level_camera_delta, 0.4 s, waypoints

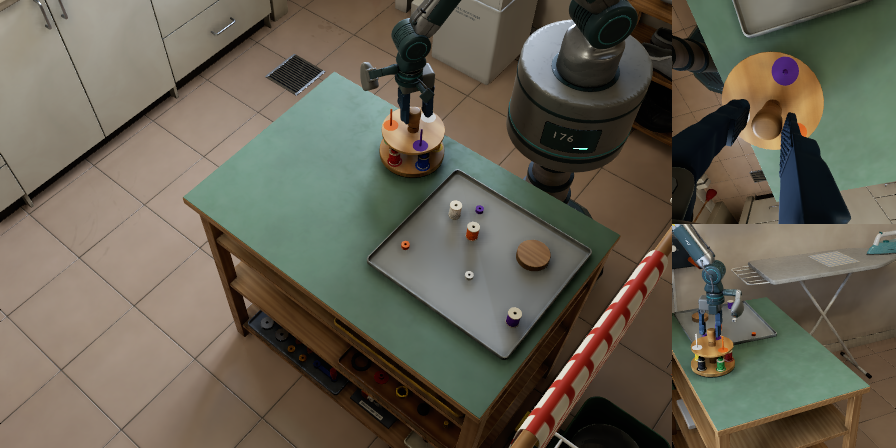R 130 1356 1297, 1 100 0, -96 1 -29, 43. Base. Camera 2331, -3 81 58, 100 4 0

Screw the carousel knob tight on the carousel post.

R511500489499395500500 B500500500
